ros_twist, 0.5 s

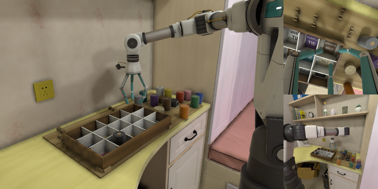R 513 -424 108, 0 0 -100, -58 -81 0, 59, tips 0 -36 199, 31 18 200, -31 18 199. Base. Camera 199 515 494, 26 -91 -34, -96 -28 0

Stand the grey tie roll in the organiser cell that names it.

twist: {linear: {x: 0.031, y: -0.225, z: -0.005}, angular: {x: 0.00, y: 0.00, z: 0.00}}
gripper: {position: 0.060}
thumb: {thumb_x: 0.000, thumb_y: 0.000, thumb_z: 0.000}
index: {index_x: 0.000, index_y: 0.000, index_z: 0.000}
middle: {middle_x: 0.000, middle_y: 0.000, middle_z: 0.000}
cmd_vel: {linear: {x: 0.000, y: 0.000}, angular: {z: 0.000}}
